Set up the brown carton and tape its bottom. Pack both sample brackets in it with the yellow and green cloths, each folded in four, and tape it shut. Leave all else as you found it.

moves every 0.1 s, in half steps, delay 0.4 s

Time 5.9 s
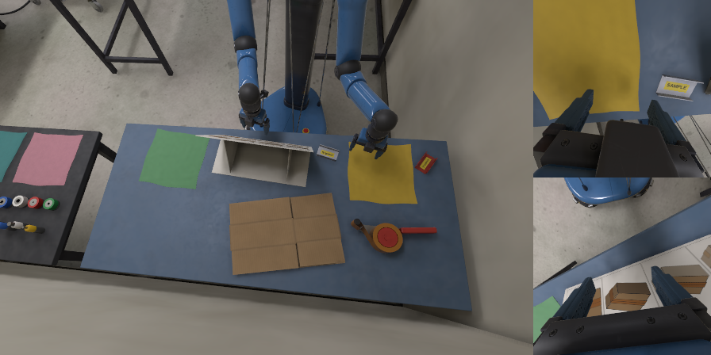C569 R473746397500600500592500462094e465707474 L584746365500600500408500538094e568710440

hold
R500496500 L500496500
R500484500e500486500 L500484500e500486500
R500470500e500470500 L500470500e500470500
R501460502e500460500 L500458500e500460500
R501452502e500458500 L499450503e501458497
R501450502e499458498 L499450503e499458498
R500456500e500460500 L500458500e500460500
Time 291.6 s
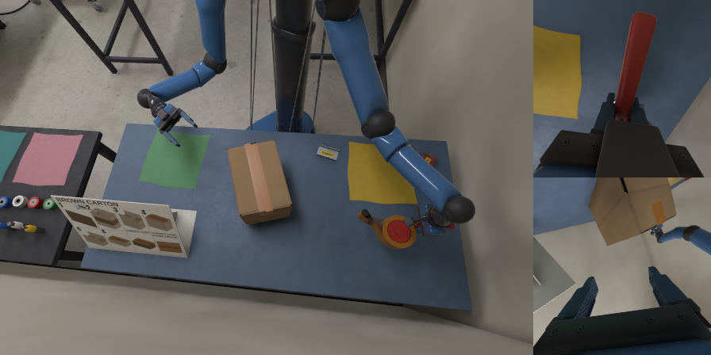C569 R413707369571505430569480569085e433713460 L615735287499600498497498400026e575680357

hold
hold
R498500501 L498498501
R499508503e500510500 L498506501e499512503
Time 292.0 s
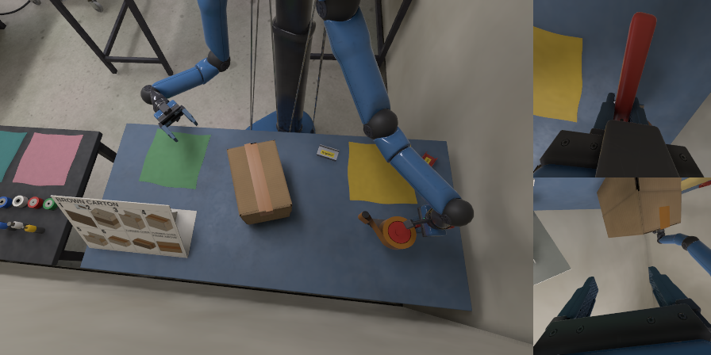C569 R412706372568501427573496568085e436713463 L616738287500600500499500400026e576678356

R499524503e500524500 L498520501e499528503
R500538500e500538500 L498536501499500503500e501538502
R500548500e500542500 L500546500e501542502
R500552500e500542500 L500548500e501544502
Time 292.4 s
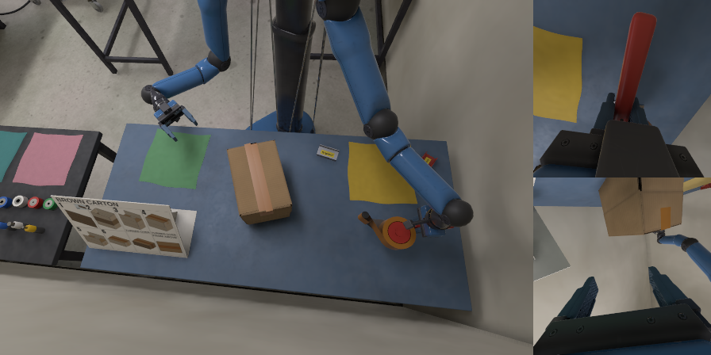C569 R412707373568500427573500568085e436713464 L616739287500600501499501400026e576677356

R498548501e500542500 L500542500e500542500
R499542503e500542500 L498538501e500542500
R499538503e500542500 L498534501e501542502
R501530502e500540500 L500526500e501544502
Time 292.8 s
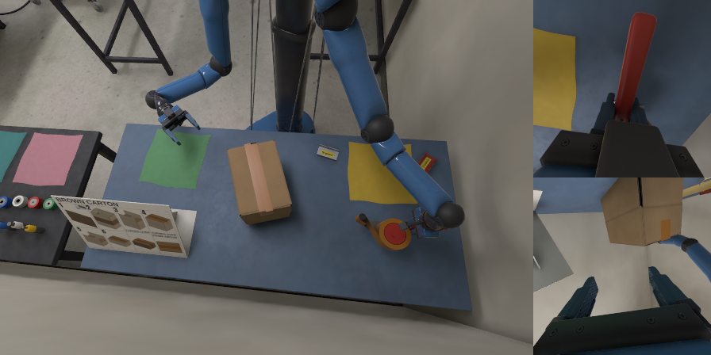C569 R412716373568500427573500568085e436721464 L616749287500600500499500400026e576685356

R500516500e499528498 L500514500e501530502
hold
hold
hold
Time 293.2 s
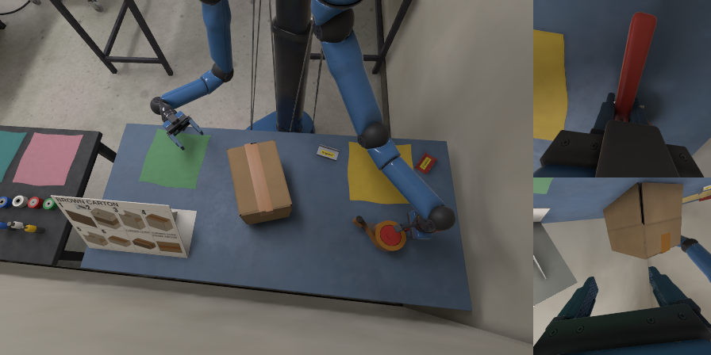C569 R412726373568500427573500568085e436730464 L616758287500600500499500400026e576695356

hold
hold
L498500501
L500504500
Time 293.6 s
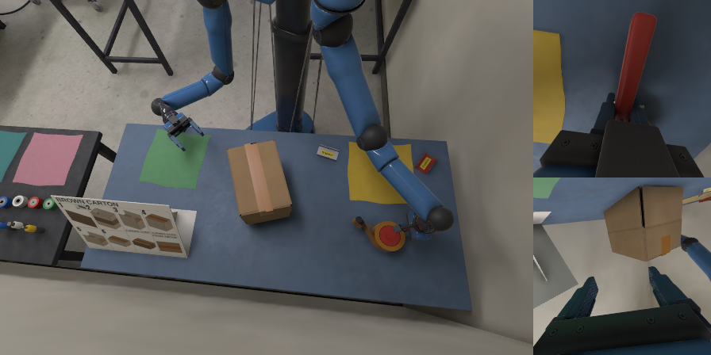C569 R412727373568500427573500568085e436734463 L616759287500600500499500400026e576698356

L500506500496500502500
L500508500
L500510500
L499510498
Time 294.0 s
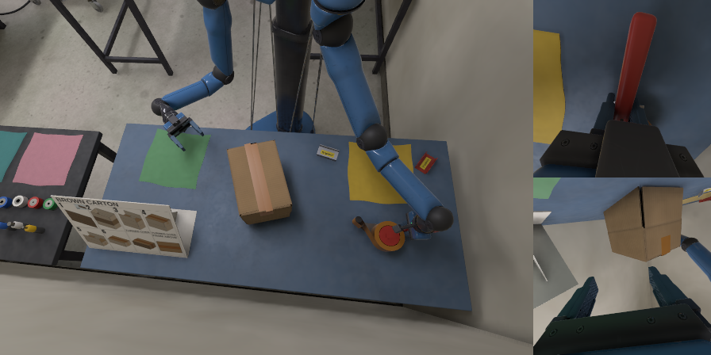C569 R412727373568500427573500568085e436734463 L616760287500600501499501400026e576698356

L497508499
L497504499
L500502500
L500502500
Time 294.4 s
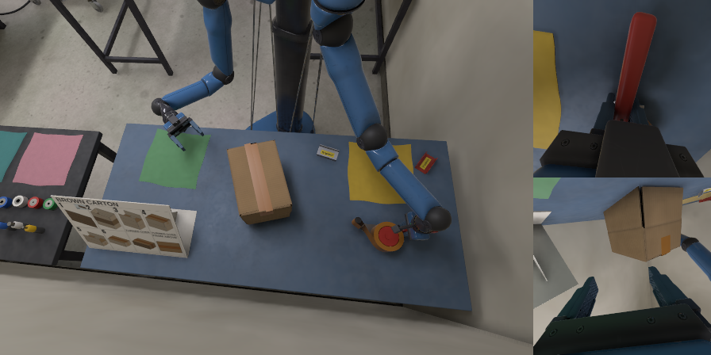C569 R412727373568500427573500568085e436734464 L617763287500600499499499400026e576698356

hold
L498498501
hold
hold
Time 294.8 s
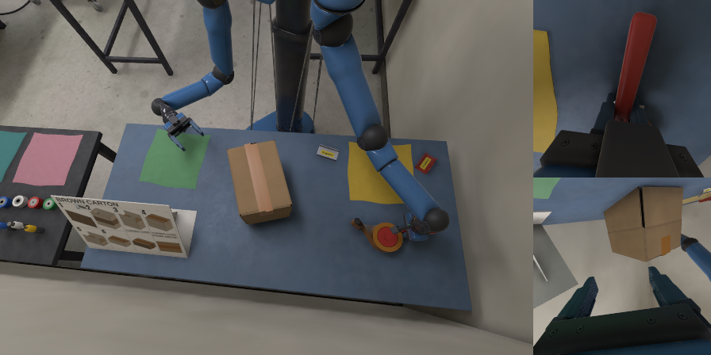C569 R412727373568500427573500568085e436734464 L617765287500600499499499400026e576698356

L499500503500500500522
hold
L500500500
L500500500
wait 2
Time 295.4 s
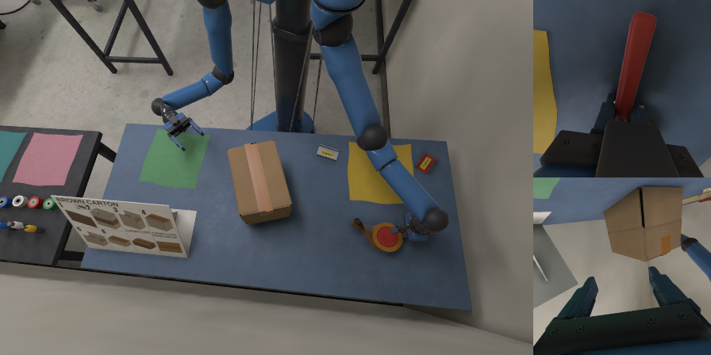C569 R412727373568500427573500568085e436734464 L616765287501600499499499400026e576698356

hold
hold
hold
hold
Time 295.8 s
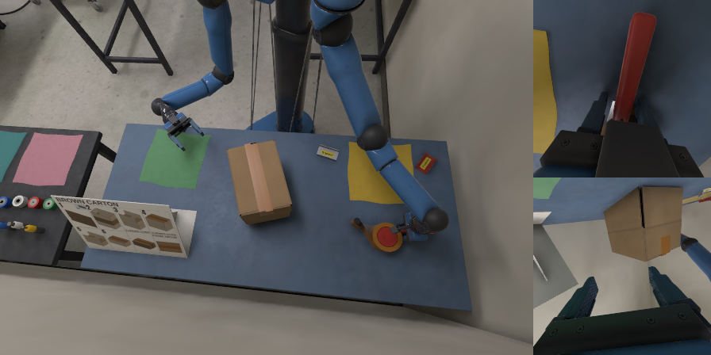C569 R412727373568500427573500568085e436734464 L616765287500600499499499400048e576698356

hold
hold
L500500500
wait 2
L500496500
L500490500
L500482500
L500474500
L498466501
L497458504
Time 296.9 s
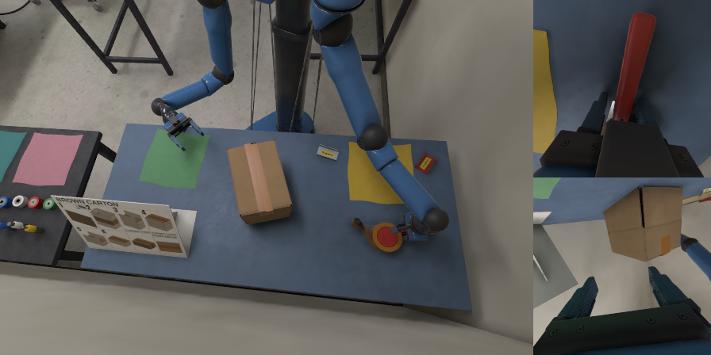C569 R412727373568500427573500568085e436734464 L616765287500600499499499400048e576698356

L496450506
L495446507
L489448505499502503500
L484454504497506504507
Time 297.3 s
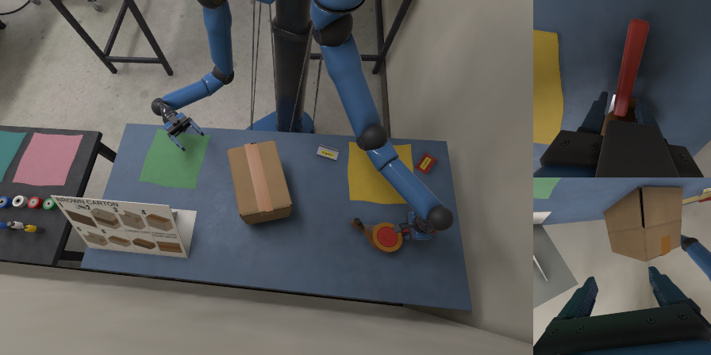C569 R412727373568500427573500568085e436734464 L616759287500600499499499400048e576698356

L479466502496514506500
L472478498495520507514
L467490496492524511500
L462498495490528512521
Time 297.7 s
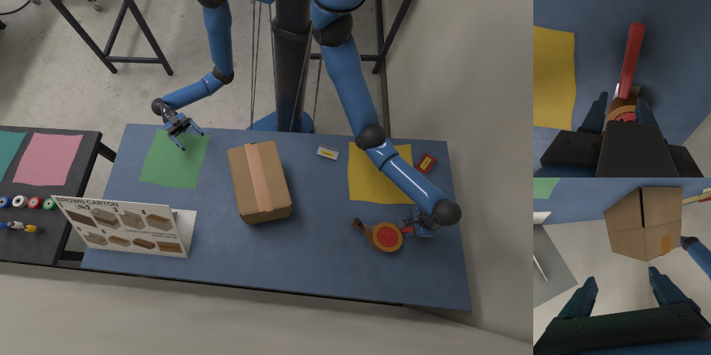C569 R412727373568500427573500568085e436734464 L614747288499600498498498400048e575700357

L461502493490530512500
L461502493491530513507
L462502495489530514500
L462502495488530513505
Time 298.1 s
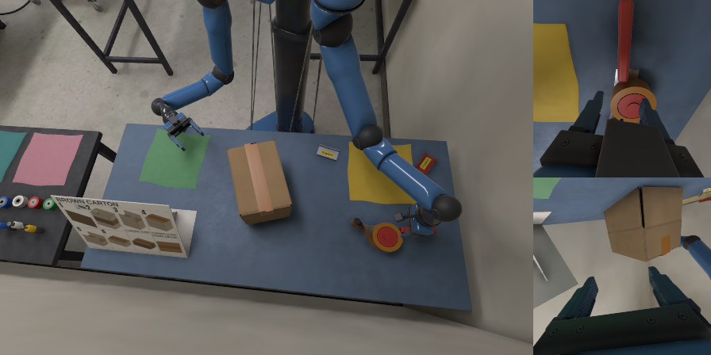C569 R412727373568500427573500568085e436734464 L608743288492599494482492402068e574702359

L460500496488530513500
L460498496488530513503
L461498497487528511500
L461498497486528512500
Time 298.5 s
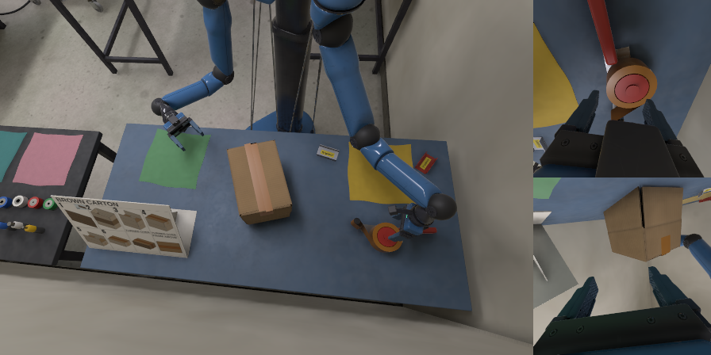C569 R412727373568500427573500568085e436734464 L600743286482598490463484408076e573705360

L461496497484528513500
L462494499483528511500
L462494501483528511500
L460492500483528511500
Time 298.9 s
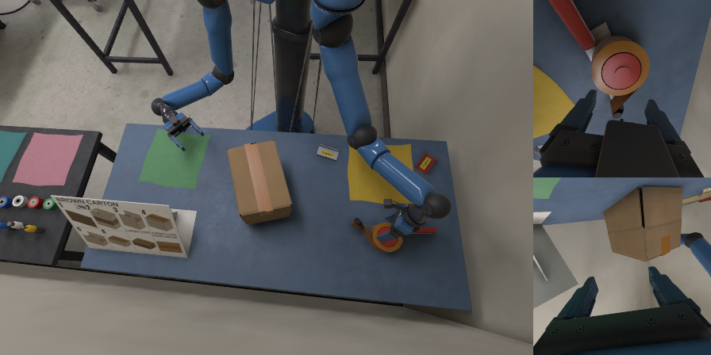C569 R412727373568500427573500568085e436734464 L590743286469594486444470423084e571707362

L460494500483528511500
L462494501483528511500
L462492501482526509500
L462492504482526509500
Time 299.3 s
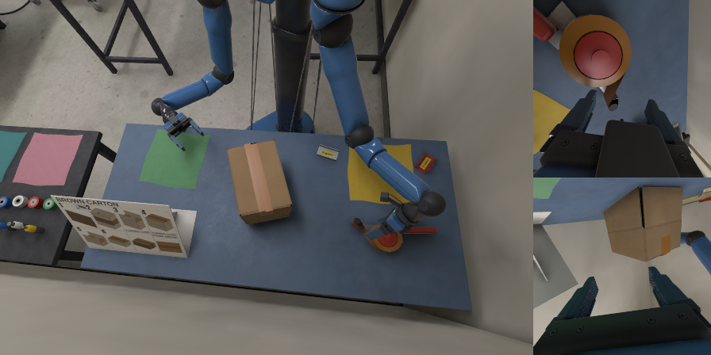C569 R412727373568500427573500568085e436734464 L581742286457589483432456442084e570709364

L462492505480526510500
L464490505479524511500
L464490505479524511500
L465490506479524511500
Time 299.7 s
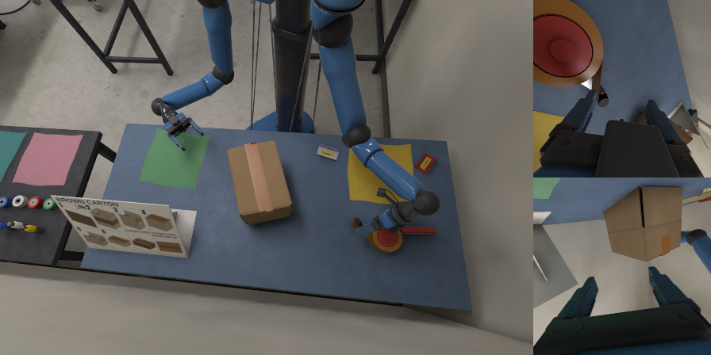C569 R412727373568500427573500568085e436734464 L572740286447583481426444464084e568711365

L466488508478522509500
L466488508478522509500
L466490508476524510500
L468488507476524510500
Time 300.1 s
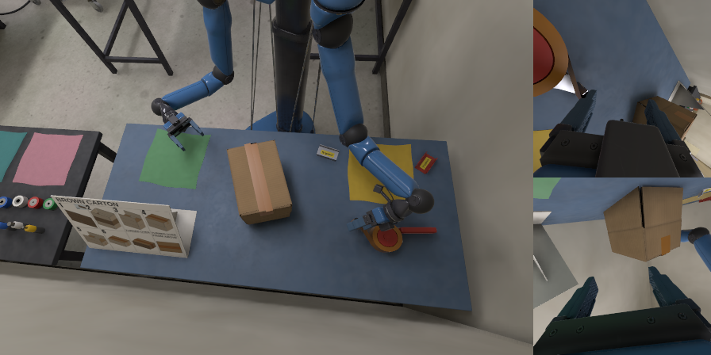C569 R412727373568500427573500568085e436734464 L565739287438576480426435485084e566714368

L468488507478522509500
L466488508476522510500
L467488510474520511500
L470488513474518511500
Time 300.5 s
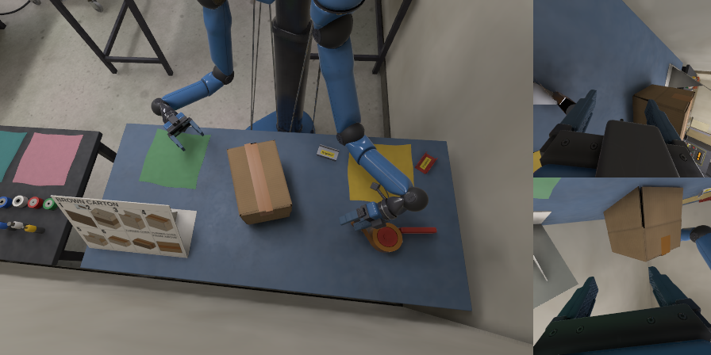C569 R412727373568500427573500568085e436734464 L557736289427566480431429514084e564716370

L473488513474518511500
L473486513474518511500
L473486513471518510500
L471486514471516510500
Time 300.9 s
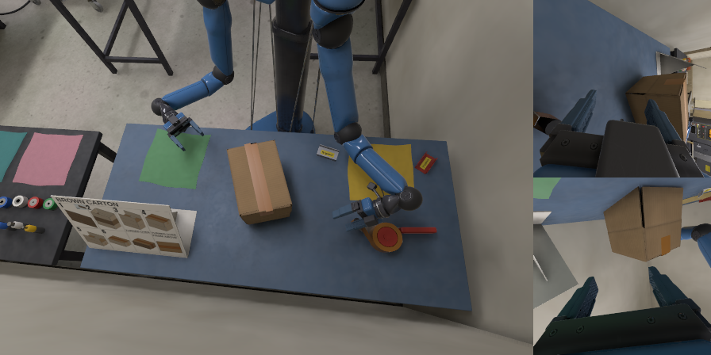C569 R412727373568500427573500568085e436734464 L550733291420557481440428535084e563718372

L472486516474516511500
L474486515472516512500
L476486514471516510500
L477486516471516510500
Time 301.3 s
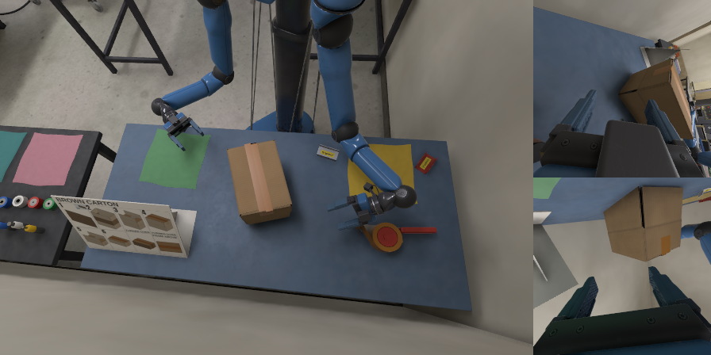C569 R412727373568500427573500568085e436734464 L544731294413546481453434558084e561721375

L478486518472514512500
L479486517470512513500
L482486518470510511500
L483486520470510511500
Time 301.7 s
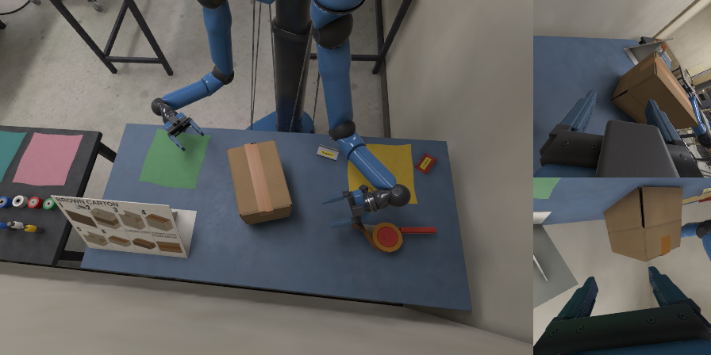C569 R412727373568500427573500568085e436734464 L538727298407533484468446578084e559723378

L481484521470510513500
L483484520469510513500
L484486521469508513500
L484486521470508513500
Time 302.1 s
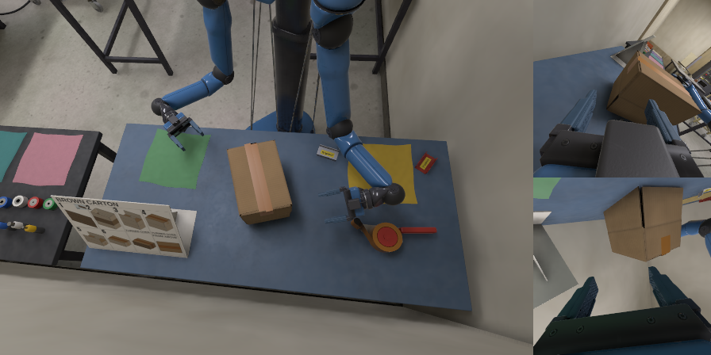C569 R412727373568500427573500568085e436734464 L533724303403521487480463591084e557725381

L485486519474508511500
L487490515478508509500
L492492511483506506500
L495494507490504503500
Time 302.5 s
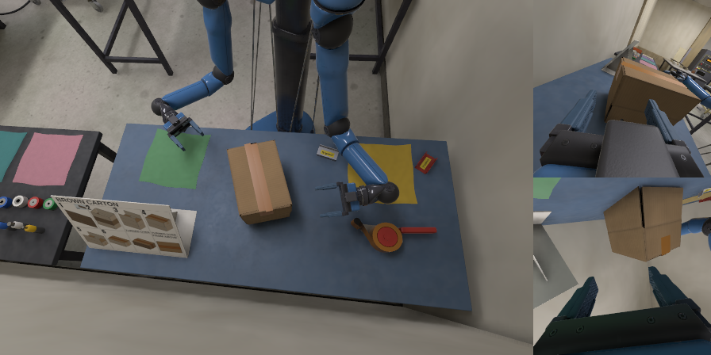C569 R412727373568500427573500568085e436734464 L530721307401509490488482598084e555727385

L497498504496502502500
hold
hold
hold
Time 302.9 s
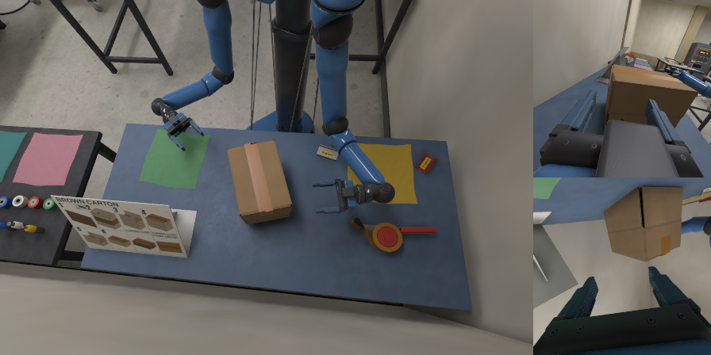C569 R412727373568500427573500568085e436734464 L527719310400500495495499600084e554727386

B500499503
B500494512
B501488525
B502482538
B503478548
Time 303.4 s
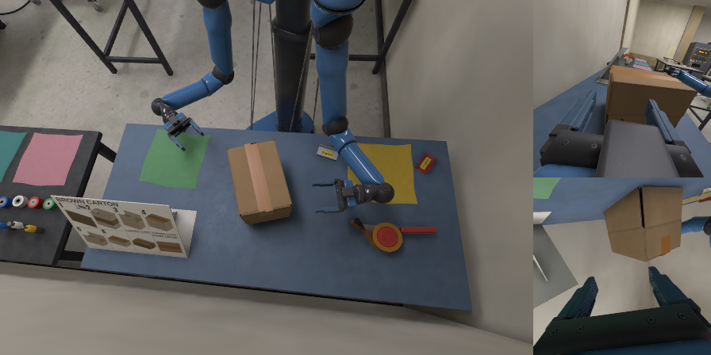C569 R412727373568500427573500568085e436734464 L527719311400500495495500600084e554727386

B503473557
B504470565
B504468570
B504467573
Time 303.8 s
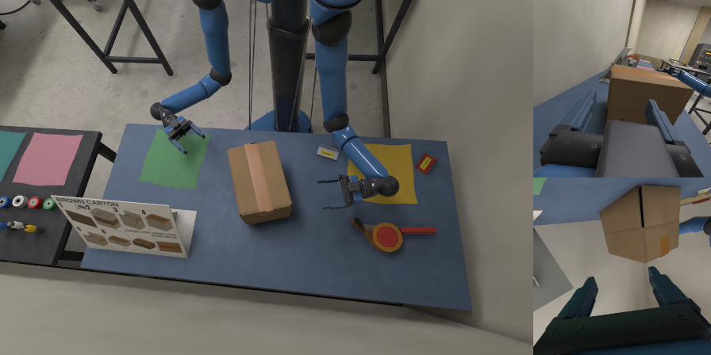C569 R414727368573500432568500573085e432734461 L534719314401500488488500599084e555727392

B504467573
B505467571
B505470566
B504473560
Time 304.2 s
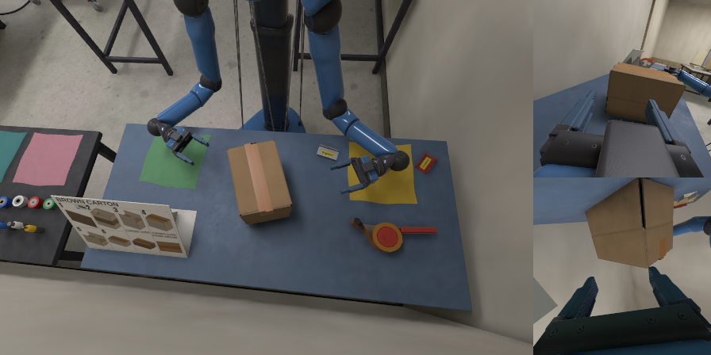C569 R422727357585500447553500585085e421734451 L549719328405500469469500595084e555727408

B502477552
B502481542
B501487529
B500493516
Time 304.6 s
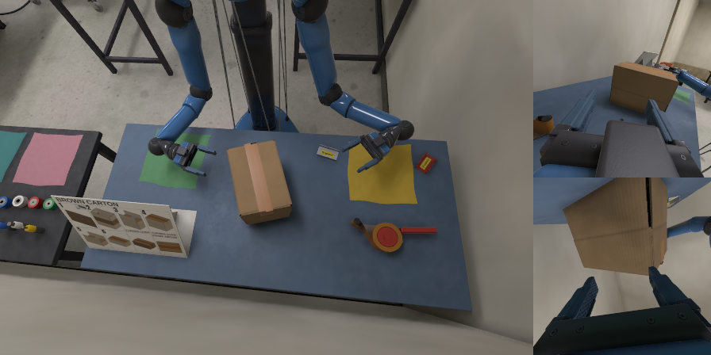C569 R432727347594499467533500594085e411734438 L563719346414500449449500586084e551727426

L502500499
hold
hold
hold
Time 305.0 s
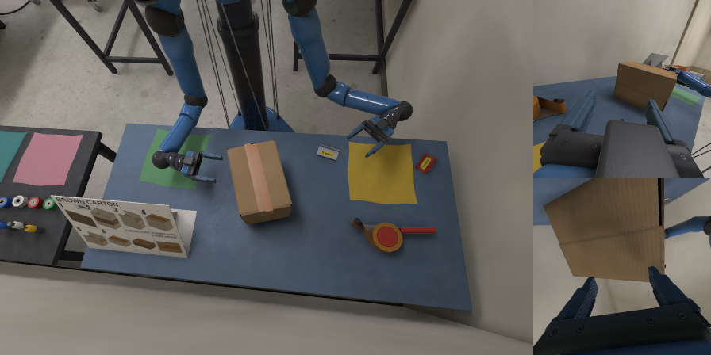C569 R440727342598499480520500598085e407734429 L570719359422500438438500578084e548727436

hold
R500500500 L490500498
R502502499500498500500 L480502496500502500500
R504502498500494500500 L466506495500506500500
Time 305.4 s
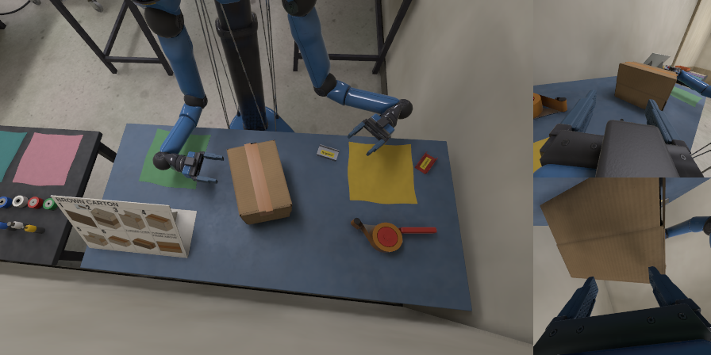C569 R441727342598500481519500598085e407734429 L571719360422500437437500578084e548727436

R505502497500494500500 L451508491500508500500
R507504496500492500500 L438510488500508500500
R509506496500492500500 L431512488500510500500
R509506496500492500500 L429512488500512500500
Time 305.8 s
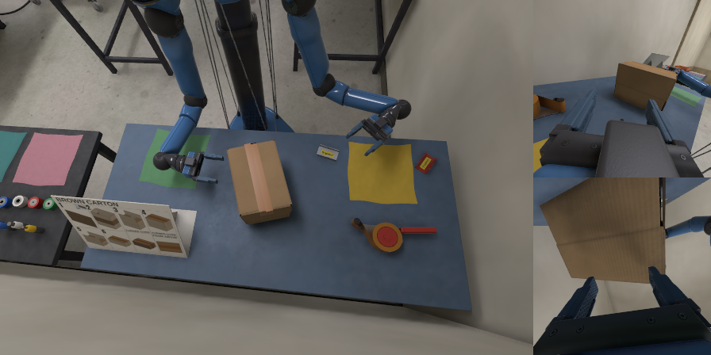C569 R441727342598500481519500598085e407734429 L569719359422500437437500578084e546728437

R510506497500490500500 L429512488500510500500
R510506497500490500500 L429512488500510500500
R509506496498492501500 L431512488500512500500
R507506496499492503500 L433512487500512500500
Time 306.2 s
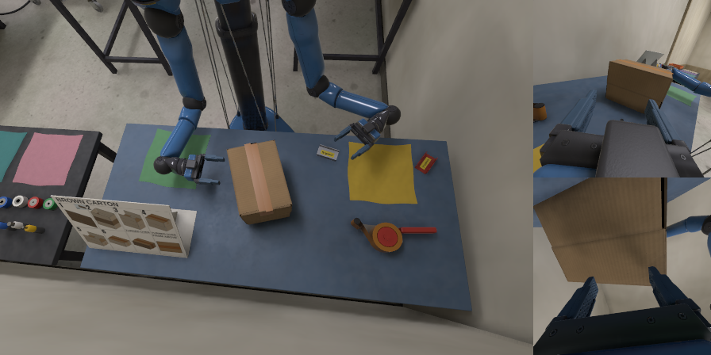C569 R443728341599499487513500599085e406734425 L555721357418500443443500582084e540730438

R507506496501490502500 L435514486500512500500
R508508494500488500500 L437516487500514500500
R508510494500488500500 L439518486500514500500
R508508494500490500500 L441520485500514500500
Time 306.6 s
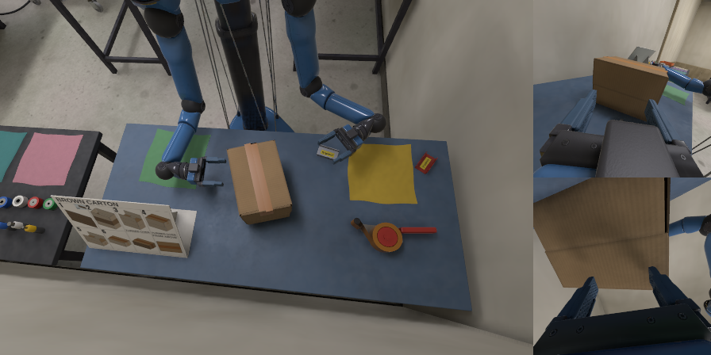C569 R445730340600499494506500600085e405733421 L539724355413500450450500587084e533732439

R507508496500490500500 L443520484500514500500
R507508496500490500500 L445516485500514500500
R509508496500490500500 L448516486500514500500
R509508496500490500500 L452516488500512500500
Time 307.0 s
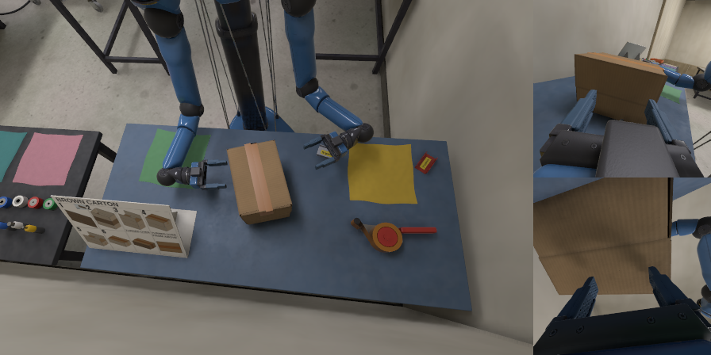C569 R447731338600500503497500600085e405731415 L525728352409500460460500591084e529732438

R508510494500490500500 L457514490500510500500
R506510495500490500500 L464514491500510500500
R507508496501492502500 L470512493499508498500
R508506498501494502500 L474508493499506498500
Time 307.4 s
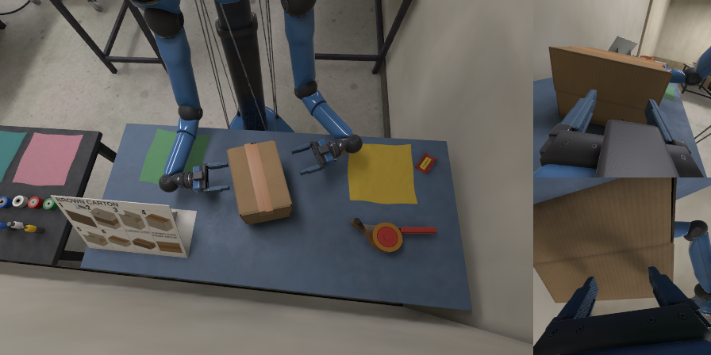C569 R448733337599500511489500599085e404730410 L512732349405500470470500595084e528732435

R508504498500496500500 L479506495500504500500
R507500501 L483502497
R505500502498498501500 L488500499
R505500502 L493500499
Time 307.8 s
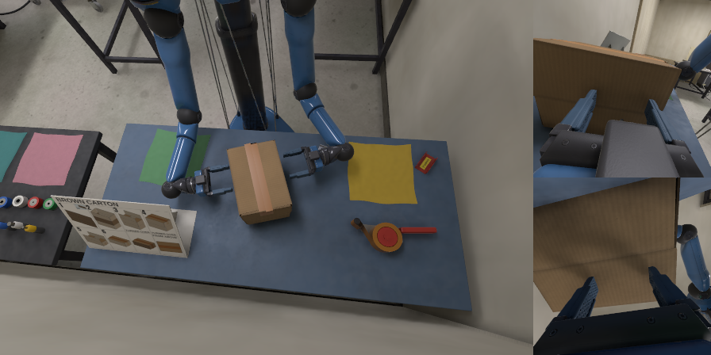C569 R450736336598500518482500598085e404728404 L504735347403500477477500597084e527731433

R503500501500500500500
hold
R500498500 L500498500
hold
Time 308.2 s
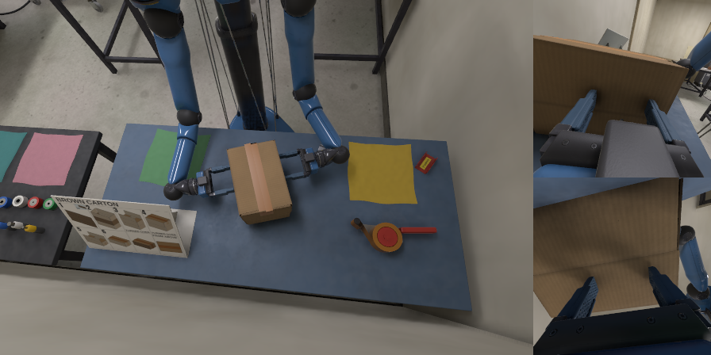C569 R451736336598500520480500598085e405727403 L500736346402500479479500598084e526731432

hold
hold
hold
R500500500
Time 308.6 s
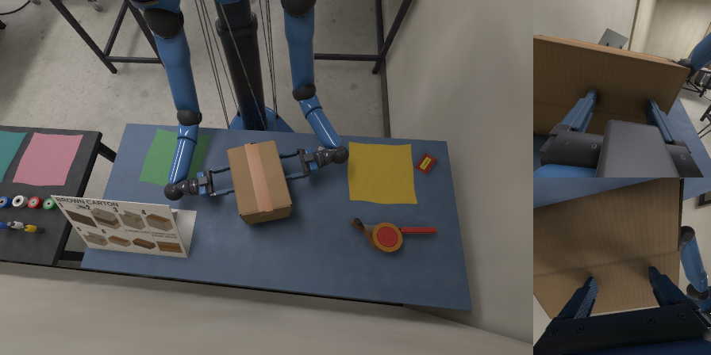C569 R452736336598500521479500598085e405727403 L499736346402500479479500598084e526731432

R502500499
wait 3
R501500502 L498500501
R503500501 L496500500
R505500502 L496500500
L496500500
R505500502 L495500498500502500500
